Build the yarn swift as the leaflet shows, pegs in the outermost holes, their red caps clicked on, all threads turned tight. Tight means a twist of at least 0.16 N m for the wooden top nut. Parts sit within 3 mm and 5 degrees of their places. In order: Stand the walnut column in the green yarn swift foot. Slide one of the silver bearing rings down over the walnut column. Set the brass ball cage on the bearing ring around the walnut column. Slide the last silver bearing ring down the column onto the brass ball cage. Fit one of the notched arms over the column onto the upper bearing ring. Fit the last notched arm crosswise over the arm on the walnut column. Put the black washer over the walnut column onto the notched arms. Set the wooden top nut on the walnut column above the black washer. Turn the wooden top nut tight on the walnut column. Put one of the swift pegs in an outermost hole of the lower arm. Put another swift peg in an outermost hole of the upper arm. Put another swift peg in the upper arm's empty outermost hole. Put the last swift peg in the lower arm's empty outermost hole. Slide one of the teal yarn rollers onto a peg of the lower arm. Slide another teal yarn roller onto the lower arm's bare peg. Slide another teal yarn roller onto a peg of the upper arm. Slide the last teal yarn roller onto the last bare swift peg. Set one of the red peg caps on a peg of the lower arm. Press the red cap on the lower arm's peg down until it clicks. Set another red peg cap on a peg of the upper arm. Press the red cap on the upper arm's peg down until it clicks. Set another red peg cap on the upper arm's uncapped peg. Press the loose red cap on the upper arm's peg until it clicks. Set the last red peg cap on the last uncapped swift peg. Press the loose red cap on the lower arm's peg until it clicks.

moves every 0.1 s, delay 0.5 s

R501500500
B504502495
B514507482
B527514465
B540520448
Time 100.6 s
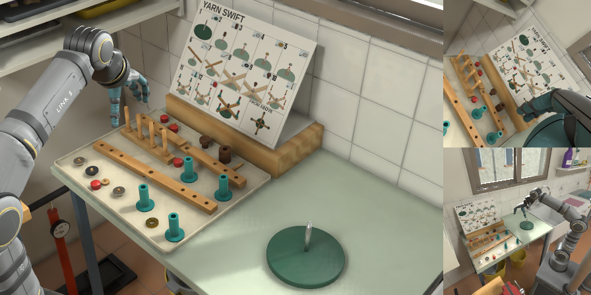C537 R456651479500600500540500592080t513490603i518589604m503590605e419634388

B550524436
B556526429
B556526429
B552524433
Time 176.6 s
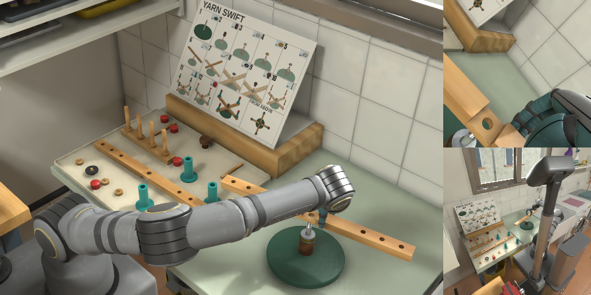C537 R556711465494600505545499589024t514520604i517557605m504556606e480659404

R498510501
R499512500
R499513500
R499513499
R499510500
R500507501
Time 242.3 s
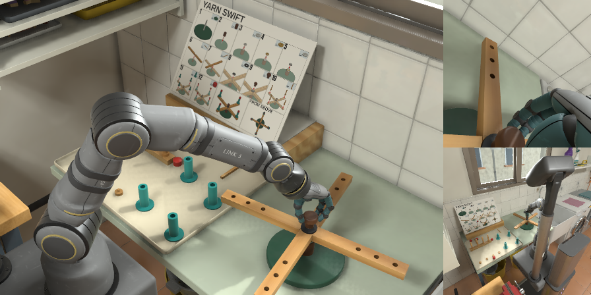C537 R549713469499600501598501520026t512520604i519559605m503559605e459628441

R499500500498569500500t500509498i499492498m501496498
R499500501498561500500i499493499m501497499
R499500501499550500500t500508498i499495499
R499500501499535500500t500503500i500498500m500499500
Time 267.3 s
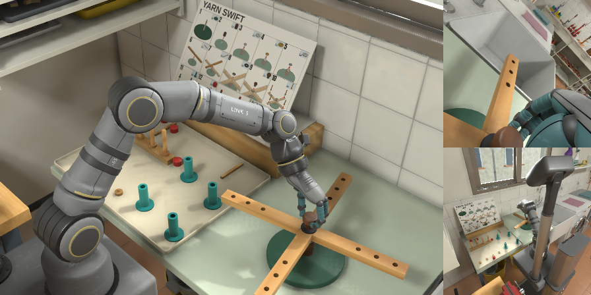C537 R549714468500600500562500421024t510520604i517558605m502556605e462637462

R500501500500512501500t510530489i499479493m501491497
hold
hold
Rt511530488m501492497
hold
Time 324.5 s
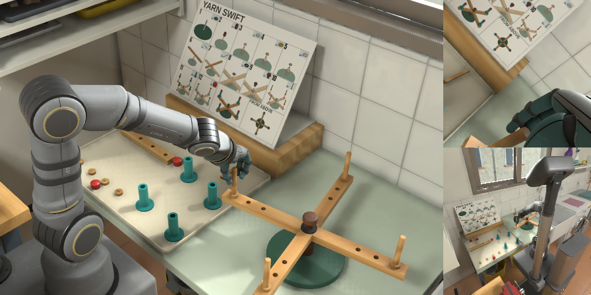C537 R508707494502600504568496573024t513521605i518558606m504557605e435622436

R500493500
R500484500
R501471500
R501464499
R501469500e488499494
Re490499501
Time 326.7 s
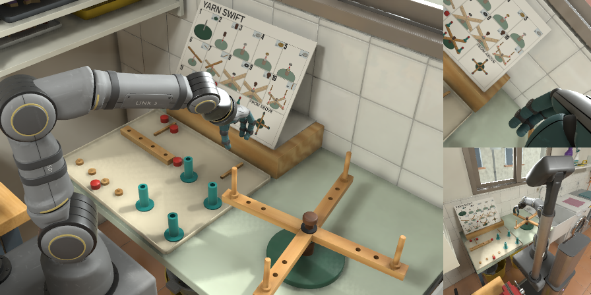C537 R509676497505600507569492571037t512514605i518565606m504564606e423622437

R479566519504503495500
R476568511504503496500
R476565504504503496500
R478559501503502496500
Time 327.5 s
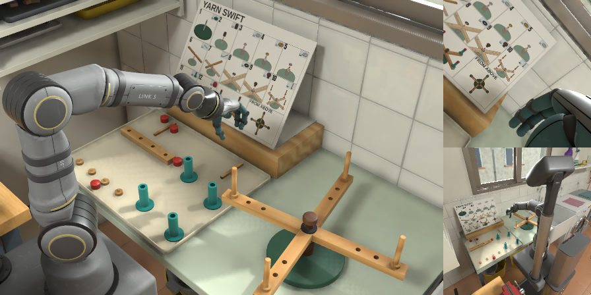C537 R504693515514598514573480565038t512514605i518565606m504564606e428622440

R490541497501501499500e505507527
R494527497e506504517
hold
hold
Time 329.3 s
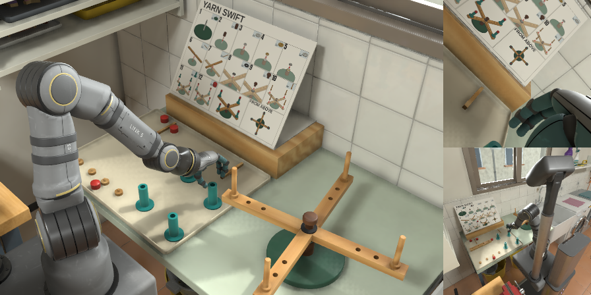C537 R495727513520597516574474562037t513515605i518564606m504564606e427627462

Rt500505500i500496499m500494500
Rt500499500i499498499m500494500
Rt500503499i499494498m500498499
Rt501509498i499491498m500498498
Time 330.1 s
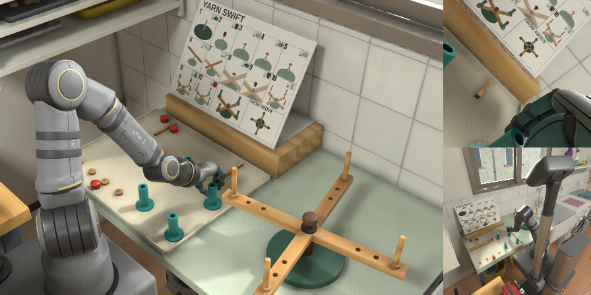C537 R495733513520597516574474562019t512521605i518552606m504552606e427630468

R501495500m500495498
R501489500t502514496
R502479500
R504469500t502515496i499490497
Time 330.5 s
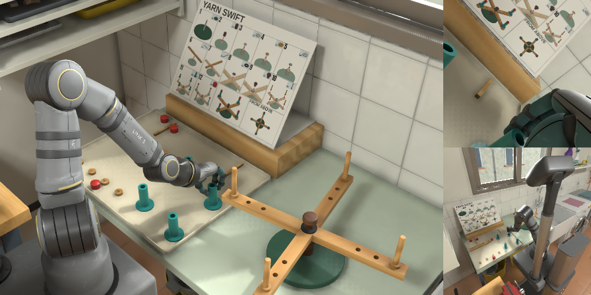C537 R495733513520597516574474562016t512523604i519551606m504553605e427630468

R509458499500501500500
R513450499500502500500
R521446497500503501500
R529443496500504501500
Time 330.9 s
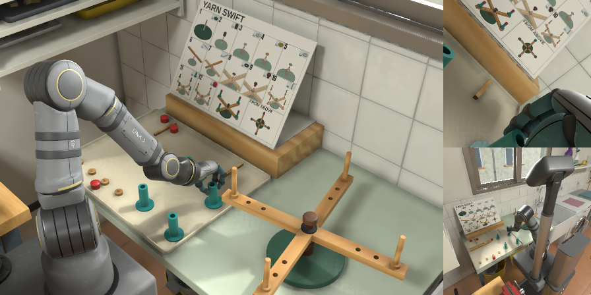C537 R495730513520597516574474562016t512522604i519550605m503552605e427629465

R540443493500505501500
R550445490500505501500
R555451487500505500500
R556460484499505500500
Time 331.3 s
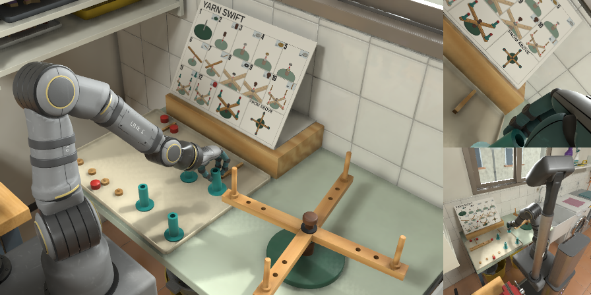C537 R498716513521597516575474561016t512522604i519550606m503552605e426624452

R555465483
R557468479500505500500
R562470475500505499500e548507468
R566474469500506499500t503516496
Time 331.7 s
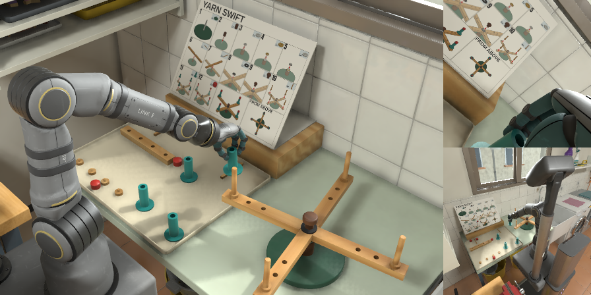C537 R511699511520597515578475557016t512522604i519550606m503552605e430622444

R567478465500506499500
R566481461500506500500
R564483459500505500500
R563486455499505500500
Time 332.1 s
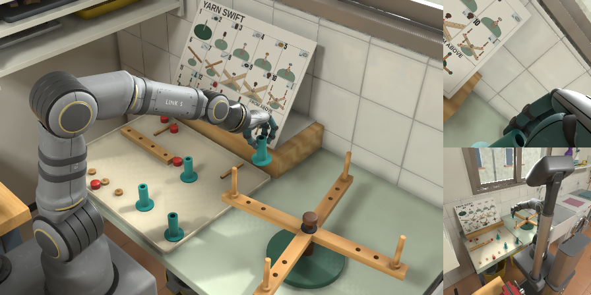C537 R528689505520597514580475554016t512522604i519550606m503552605e442623437

R561488452499505500500
R559490449500505500500
R556492447500505500500
R554494444500505500500e532530481
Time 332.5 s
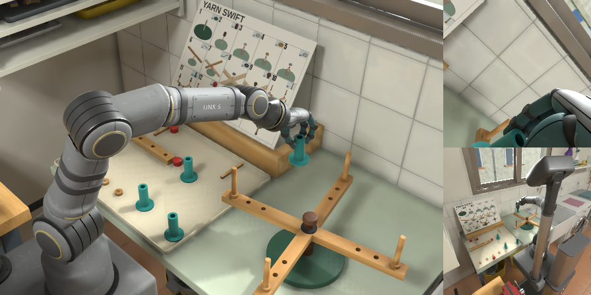C537 R549682494521597513583475549016t513523605i519550606m503552605e456627428

R552496441500505500500
R549498439500505500500
R547499437499506499500
R543502437499505499500
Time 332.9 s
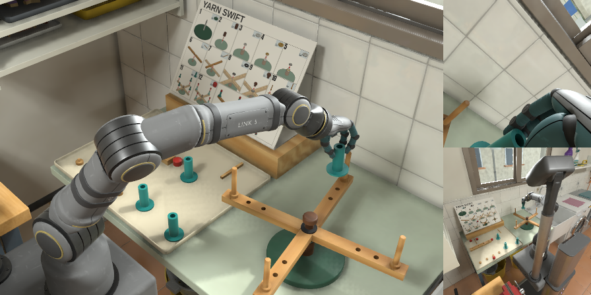C537 R567679480521597511586476545016t513523605i519550606m503552605e468635422

R539505439499505499500
R531508448
R523510459500502500500
R513508475
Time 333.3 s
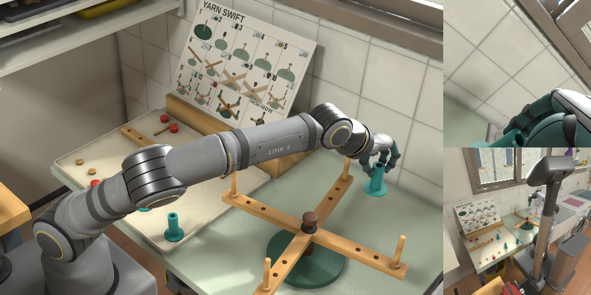C537 R583678461522597510588476541016t513523605i519550606m503552605e477645418

hold
R502501496
hold
hold
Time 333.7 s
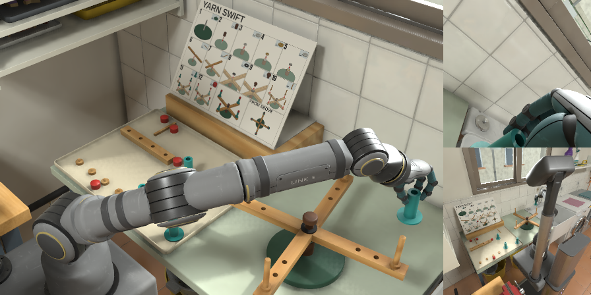C537 R594680444522597509590476537016t513523605i519550606m503552605e484655418

hold
hold
hold
R500499501
hold
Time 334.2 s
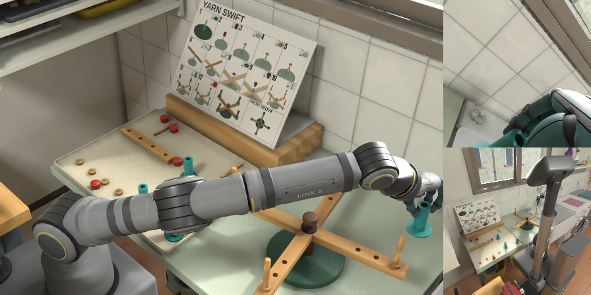C537 R595681441522597509590476537016t513523605i519550606m503552605e486657418

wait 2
R494504503500500502500
R488509504499500504500
R485513505499500505500
R485513505499500505500
R490511504
R494509502
R498509501t502516495i498490496m500497499
R499509501
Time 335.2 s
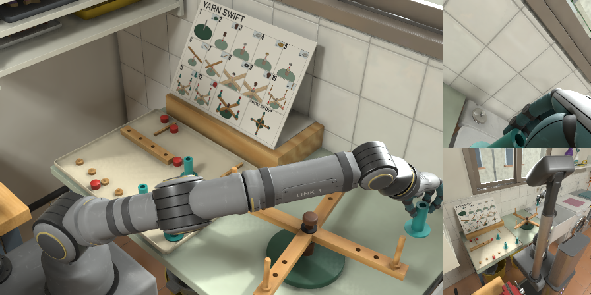C537 R593682442520598508590478537016t513523605i519550606m503552605e484655416

R500511501
R500511501
R500509500
hold
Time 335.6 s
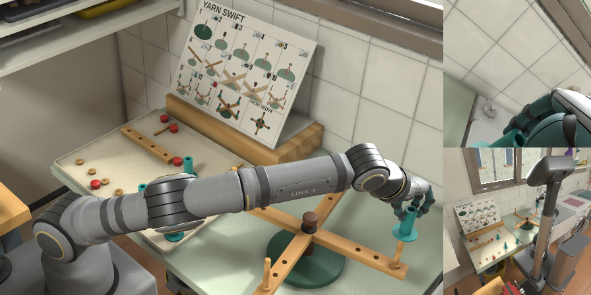C537 R590686442517598508591482537016t513523605i519550606m503552605e483653415

R500502500
hold
hold
R500507501
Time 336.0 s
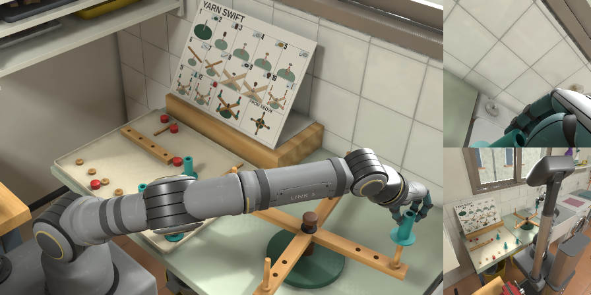C537 R590689443517598508591482537016t513523604i517551606m503552605e482654414

R501516501e501506495
R501525500
R501530500
R500533501
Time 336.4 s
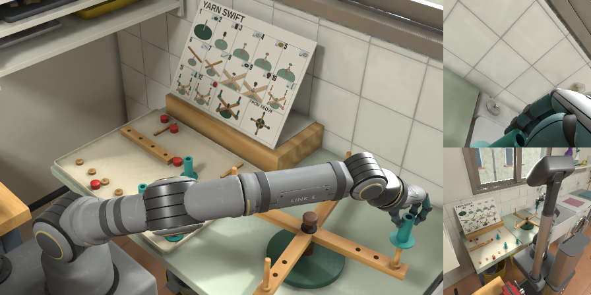C537 R590690443517598508591482537016t513523604i517551606m503552605e482654414

R500535501
R501532500501500501500
R502526499501500502500
R503520498502500504500
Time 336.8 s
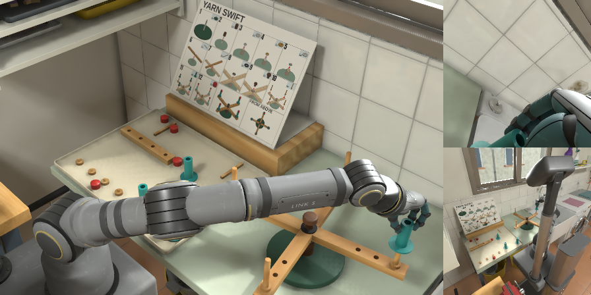C537 R590696443517598508591482537016t513523604i517551606m503552605e483656412

R503514499502500504500t501511497i500492498
R502509499502500503500t500504499i500497499m500499500
Rt500499500i500501500m500501500
Rt500499500m500501500
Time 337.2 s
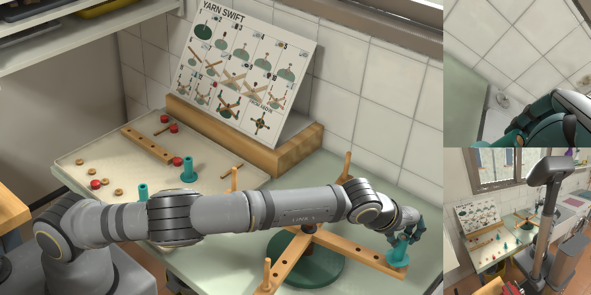C537 R591706442516598508591482537016t513523604i517551606m503552605e484658411

Rt500499500i500502500m500502500
Rt500498500i500502500m500503500
Rt500495500i500507500m500506500
Rt500491500i500512499m500509500
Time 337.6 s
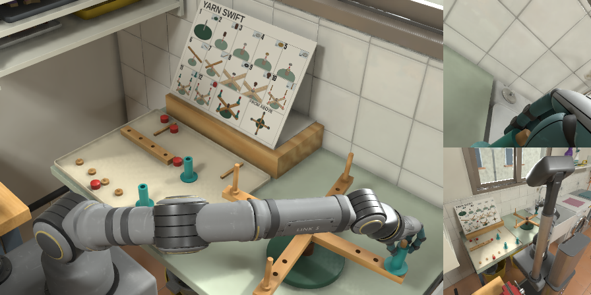C537 R591710442512599510592485537018t512522605i518551606m503553605e486662411

Rt500494500i500510499
Rt500497500
Ri500502500
hold
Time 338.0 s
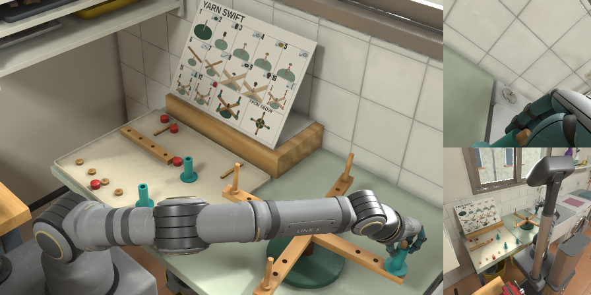C537 R591710442512599510592485537023t512520605i518555606m503556605e486662411

hold
hold
R500493500
R500484500
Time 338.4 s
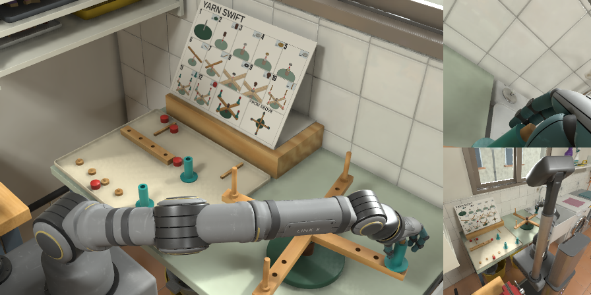C537 R591710442512599510592485537037t512514605i518564605m503563605e486662411

R500472501
R500463504m500501500
R499459518500502501500
R497459535500503501500
R492464553499506501500
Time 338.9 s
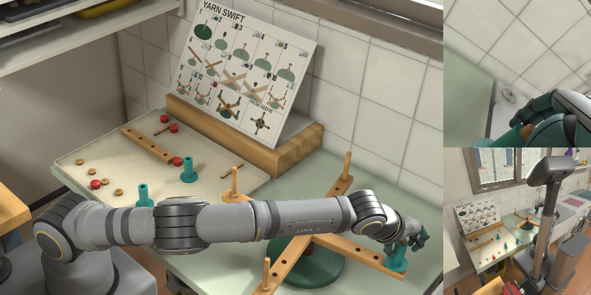C537 R591708442512599510592485537037t512514605i518564605m503564605e486661411

R487467563499508501500e494474532
R480472568499511501500e489470533
R473475568499512502500
R467477566499512502500
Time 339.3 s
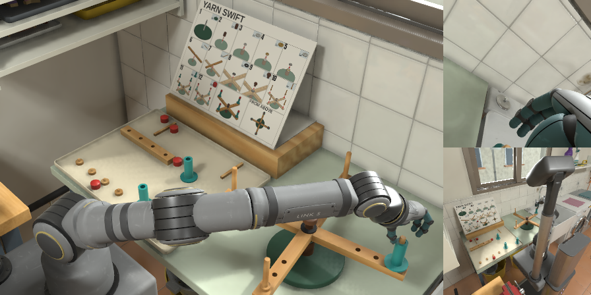C537 R591697446512599510592485536038t512514605i518564605m503564606e485657415

R461479563499512502500
R455481559499512502500
R449484555499512502500
R443486549499512502500
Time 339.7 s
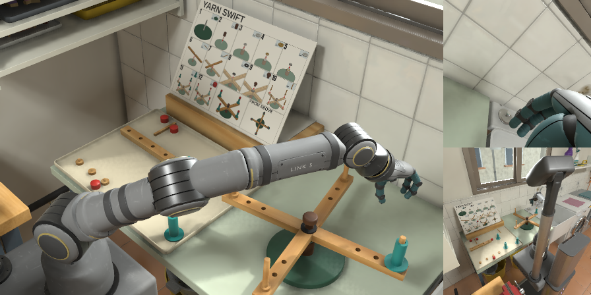C537 R586688465511599508595487527038t512514605i518564605m503565606e483649425

R439488544499512502500
R435491538499512502500e463475515
R432493533499512502500
R429495527499512502500
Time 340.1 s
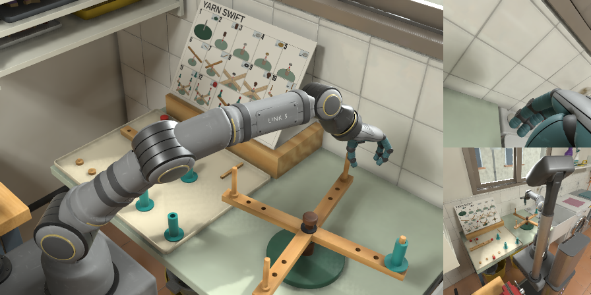C537 R573682484510599506598489514038t512514605i518564605m503565606e475639436

R427498522500513502500
R426500515500513502500
R425503509500513503500
R425506503499512503500
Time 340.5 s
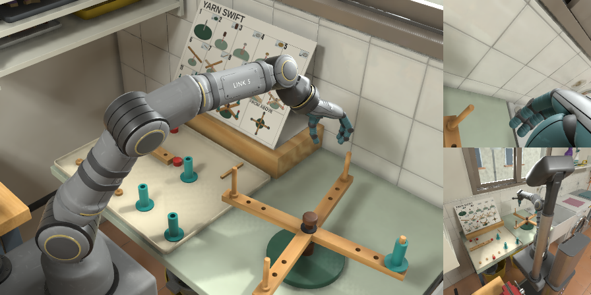C537 R554679496509600503600491502038t512514605i518564605m503565606e463631441

R425510498499512503500
R426514493499512503500
R428518488500512503500
R430523483500512503500
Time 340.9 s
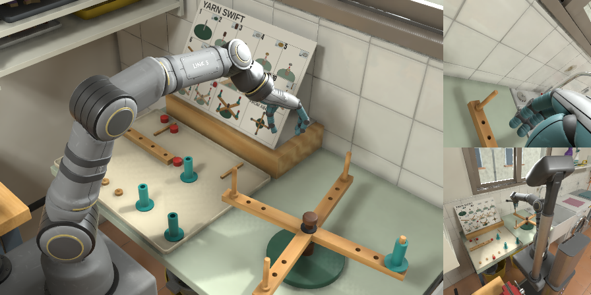C537 R531679502508600502599492488038t512514605i518564605m503565606e449625443

R433528479500512503500
R437534477500512503500e452505492
R442540475500512504500
R449548475500512504500
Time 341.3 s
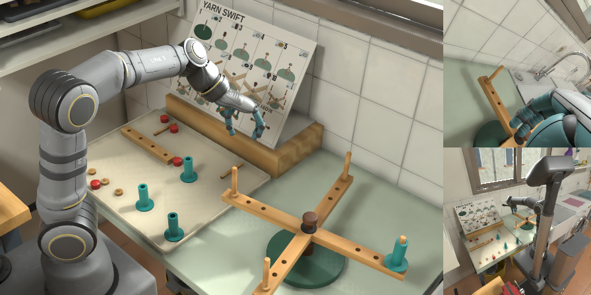C537 R508682501506600501597494476038t512514605i518564605m503565606e434622442

R456555476500512504500
R467560480500511503500
R476562484499510502500
R486554490
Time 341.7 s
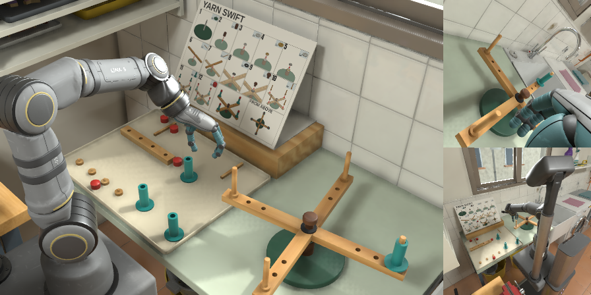C537 R488692494504600501593497464038t512514605i518564605m503565606e418623439

R492543494500504501500
R496527498
hold
hold
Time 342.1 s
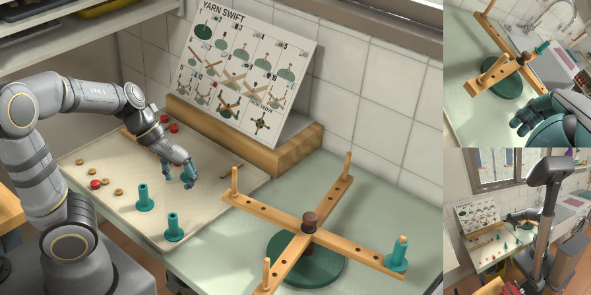C537 R475709487501600500588499453038t512514605i518564605m503565606e416623439

hold
R501500500
hold
hold
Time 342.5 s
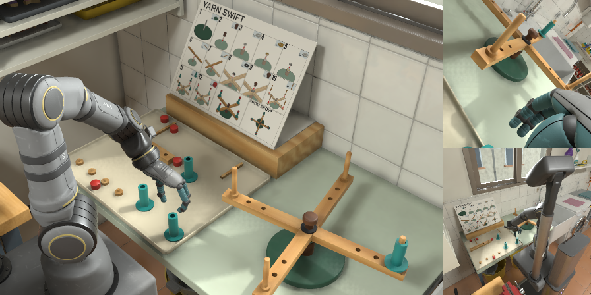C537 R473720486501600500587499450038t512514605i518564605m503565606e426622442

hold
hold
R502500499
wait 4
R500509500500500501500
R499518500
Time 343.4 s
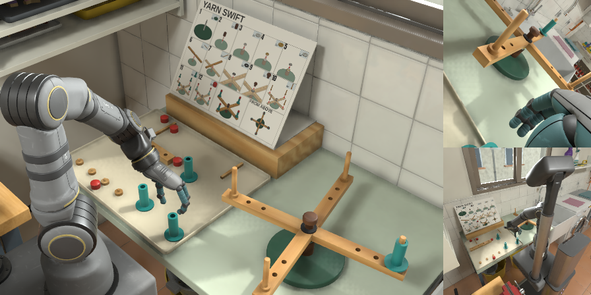C537 R473721486501600500587500450038t512514605i518564605m503565606e426622442

R499527500
R499530501t501503500i500497500m501497500
R500528501t501506500i500495500m501494500
R500523501i500495500
R500515500t500505500i500495500m500494500e528508507
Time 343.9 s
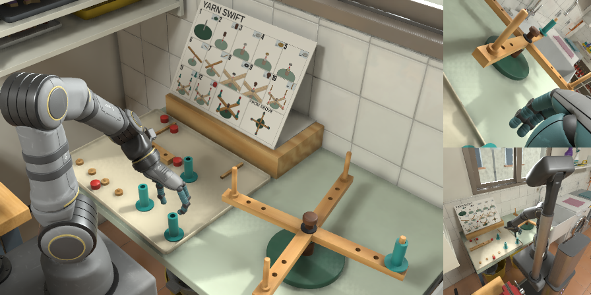C537 R473722486500600500587500450038t512514605i518564605m503565606e429622443

Rt500505500i500495500m500494500
Ri500495500m500494500
Rt500505500i500495500m500494500
Rt500505500i500495500m500494500
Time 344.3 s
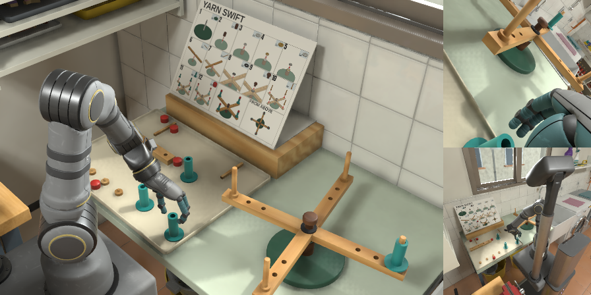C537 R473730486500600500587500450031t513517605i518561605m504561606e446624446

Rt500501500i500499500m500499500
Rt500506498i500497499m500499499
Rt501512497i500494498m500497498
Rt501515495i499491497m500496497
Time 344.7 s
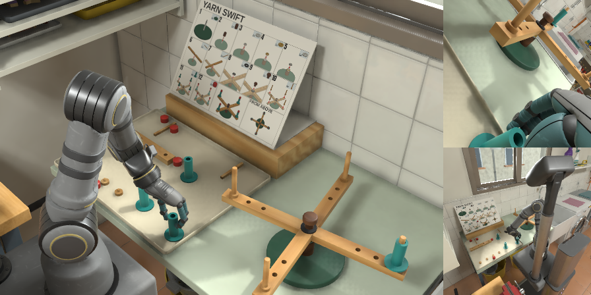C537 R473733486500600500587500450020t513522605i518556605m504554606e449625447

Rm500495498
R501499500t501514496i499490497m500494498
R501495500
R502489501
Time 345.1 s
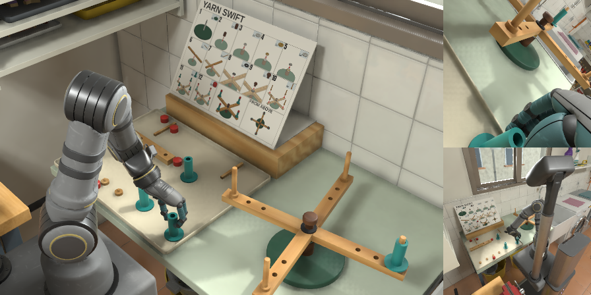C537 R472733486500600500587500450018t513523605i518554606m504553606e449625447

R505481504
R511474509
R521464516500499500500
R529456523
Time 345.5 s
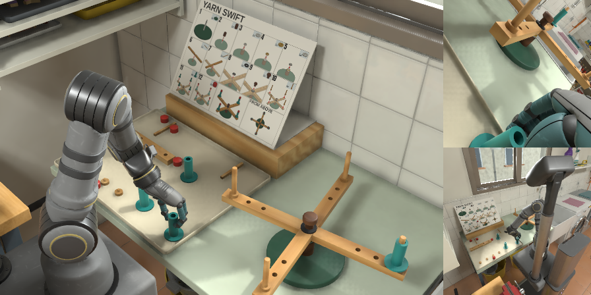C537 R472733486500600500587500450016t513524604i517554605m503552605e449625447

R535449527500498500500
R539446528
R541444527500498500500
R542443526500498500500
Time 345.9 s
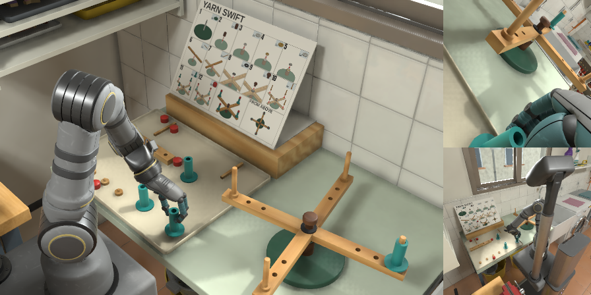C537 R474727487500600500587500450016t513524604i517554605m503551605e442623444

R543442524500498499500
R542442521500498499500e525506500
R542441518500498499500
R541440514500498500500
